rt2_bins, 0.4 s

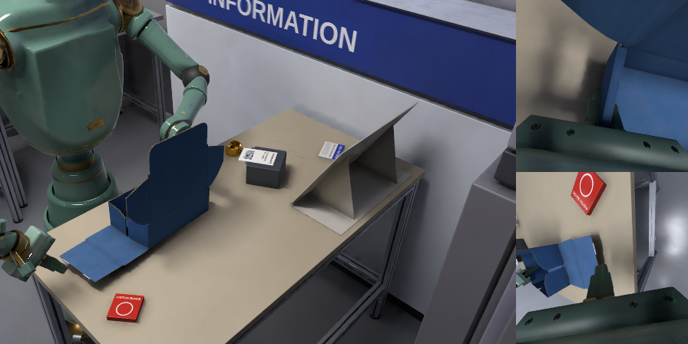R 480 -396 75, 19 54 -82, -1 -83 -55, 0. L 495 49 21, 30 -9 -95, -2 -100 8, 9. Base. Camera 1316 -808 961, -46 67 -58, 81 58 3

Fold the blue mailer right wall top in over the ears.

0 128 130 91 133 129 128 254 128 128 128 128 128 128 236 128 128 128
